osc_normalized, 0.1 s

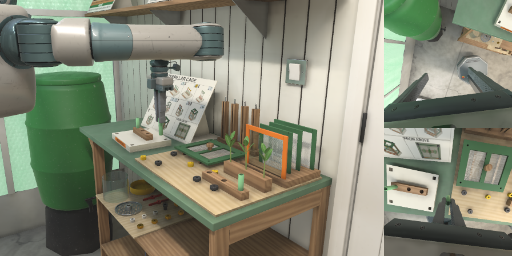R 554 -243 140, -1 0 -100, -43 -90 0, 15. L 397 419 339, 0 0 -100, 0 -100 0, 128. Base. Camera -484 -1012 456, 83 50 -26, 52 -86 0

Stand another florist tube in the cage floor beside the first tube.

[0.071, 0.134, 0.006, 0.000, 0.000, 0.000, 1.00, 0.000, 0.000, 0.000, 0.000, 0.000, 0.000, -1.00, 0.000, 0.000, 0.000]
